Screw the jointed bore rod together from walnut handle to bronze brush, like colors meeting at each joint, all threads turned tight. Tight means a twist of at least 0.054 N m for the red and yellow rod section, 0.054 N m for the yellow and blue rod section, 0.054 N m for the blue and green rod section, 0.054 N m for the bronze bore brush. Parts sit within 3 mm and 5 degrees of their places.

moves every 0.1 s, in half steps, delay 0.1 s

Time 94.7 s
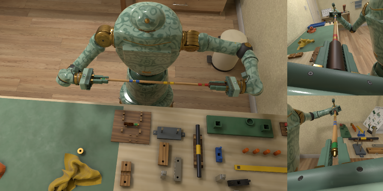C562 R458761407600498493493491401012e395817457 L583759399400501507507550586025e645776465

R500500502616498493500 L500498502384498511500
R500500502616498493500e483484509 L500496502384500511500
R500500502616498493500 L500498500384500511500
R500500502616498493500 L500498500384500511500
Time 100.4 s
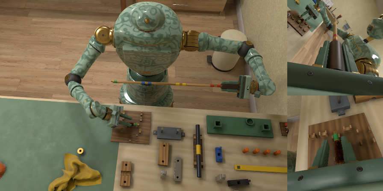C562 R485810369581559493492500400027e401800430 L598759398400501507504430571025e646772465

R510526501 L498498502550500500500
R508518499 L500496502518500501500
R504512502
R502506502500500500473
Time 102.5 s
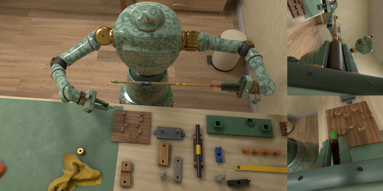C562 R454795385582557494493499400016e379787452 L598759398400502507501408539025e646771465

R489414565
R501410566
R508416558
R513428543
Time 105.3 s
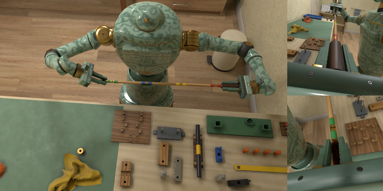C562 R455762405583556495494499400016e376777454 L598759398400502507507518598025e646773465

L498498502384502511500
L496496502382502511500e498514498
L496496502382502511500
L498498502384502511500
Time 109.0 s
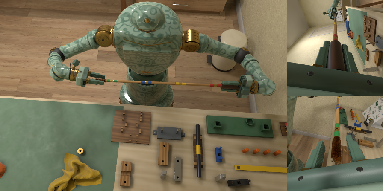C562 R453762407597521492503452413046e376791467 L598759398400501507499595470025e644782462

R502498502441490490500 L500498502616500495500
R502498500441492490500 L500498502614500495500
R500496500439494491500 L500496502614498495500
R500498502441496492500 L500496502614498495500
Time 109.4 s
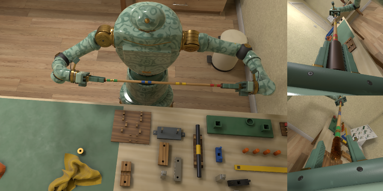C562 R453762407599510493504418443046e381801466 L598759398400501507504584554025e645776464

R500498502445496492500 L500498502616500497500
R500498502453498493500 L500498502616500497500
R500498500462500495500 L500498502616500497500
R500498502474500496500 L500496502614500495500
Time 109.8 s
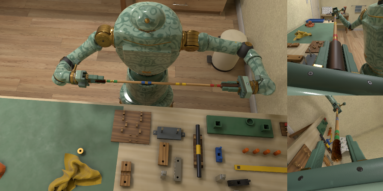C562 R453761407600501493500402481046e386808465 L598759398400502506507511599025e646773465

R500498502488500497500 L500498502616500495500
L500498502616498497500
L500498502614498497500
L500496502590500499500
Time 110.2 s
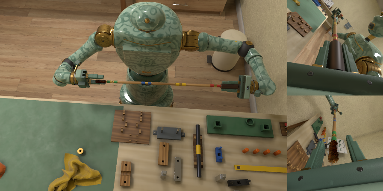C562 R453761407600498493497400493046e388811464 L598759398400502507503431572025e646772465

L498496502542500501500
hold
L500498502500500504500
hold
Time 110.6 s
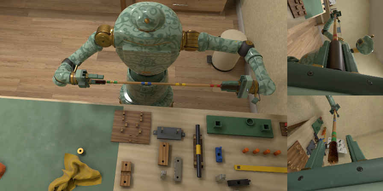C562 R453761407600498493497400493046e387811464 L598759398400502507501408539025e646771465

R500500498500498500500
R502504494
R503506490500498500500
R503506488500496500500
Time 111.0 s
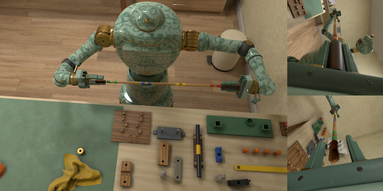C562 R453762407600498493498400493046e388811464 L598759398400502507501408539025e646771465

R501504492500498500468
hold
R500498502
hold
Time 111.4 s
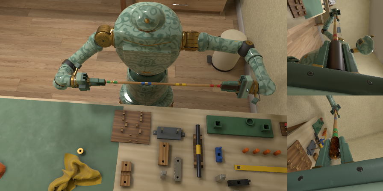C562 R453763405600498495498400493017e388811462 L598759398400502507501408539025e646771465

R500498502526500500500 L500498502474500506500
R500496506572498497495 L500498502428500507500
R501496510604498496500 L500496502396500510500e500504502
R501496510614500495500 L500496500386500511500
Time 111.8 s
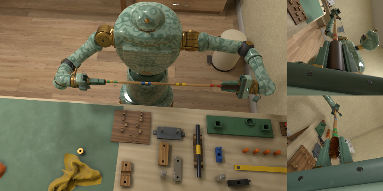C562 R454762405600498495496405468017e386809463 L598759398400502507503421561025e646772465

R501496510616500495500 L500496500384500511500
R501496510616498495500e466452529 L500498500384500511500
R501496510616498495500 L500498500384500511500
R500498506614498495500 L500498502384498511500
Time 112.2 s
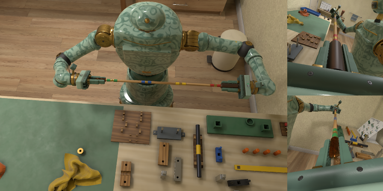C562 R454762407600498494494465407017e380801469 L598759398400501507507496600025e646772465

R502500502614498495500 L500498500384498511500
R502500502616498495500 L500498500384500511500
R500500504616498495500 L500498500384500511500e498516496
R500500504616498495500 L500498502384500511500
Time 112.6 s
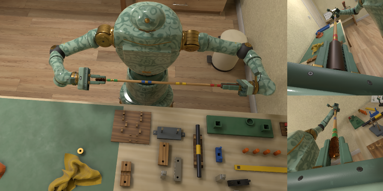C562 R454761407600499493495549413017e374789473 L598759398400501507506574567025e645775464

R500500502614498493500 L500496502384500511500
R500500502614498493500 L500496502384500511500
R500498502616496495500 L500498502384500511500
R500498502614496495500 L500498502384500511500
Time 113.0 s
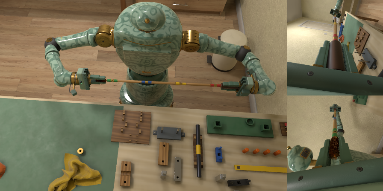C562 R454761407600498494501599483017e371777476 L598759398400501507500599485025e644781463

R500500502614498495500 L500498500384500511500
R500500504614498495500 L500498500386502511500
R500500504616498493500 L500498500384502511500
R500500502616498493500 L500498502384500511500
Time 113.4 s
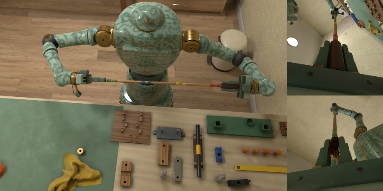C562 R454761407600498493505576565017e370771477 L598759398400501507494551414025e641789459

R500500502614496493500 L500496502386500511500
R502498502614496493500 L500496500384500511500
R502498502616496495500 L500498500384500511500
R500500504616496495500 L500498500384500511500
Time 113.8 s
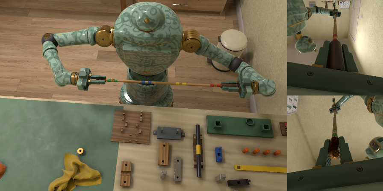C562 R454761407600498493507499600017e370769477 L598759398400502508492466406025e638795454

R500500504590498495525 L500498500410500509500
R500500504542498499500 L500498500458498505500
L500498500490498505500
R500500502500498500500
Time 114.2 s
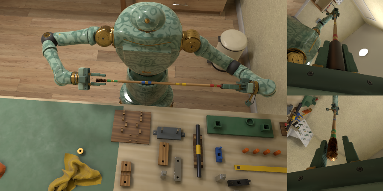C562 R454761407600499493505440580042e370768477 L598759398400502507494417444025e636798452

R500498500474500502500 L500498502526500502500
R500498500428500503500 L500498502572500499500
R500498502396500506500 L500496502602500496500
R500500502388502506500 L500496502612500498500
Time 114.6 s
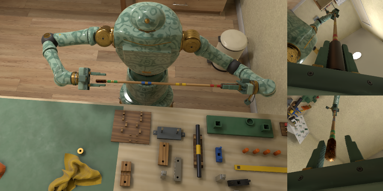C562 R454761407600498494505462592042e370769477 L598759398400502507493434425025e636797453

R500500502386502507500 L500498502614498497500
R500498502386502507500 L500498502612498496500
R500498500388502506500 L500498500612500496500
R500500502388502506500 L500498500614500495500
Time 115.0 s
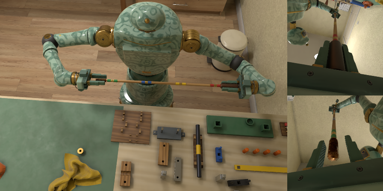C562 R454761407600499494506545589042e370771477 L598759398400501507493514401025e640792457

R500500502386500507500e500506500 L502498500612498496500
R500498502386500507500 L500496502612498496500
R500498500386502507500 L500496502612500496500
R498500500388502506500 L500498502612500496500
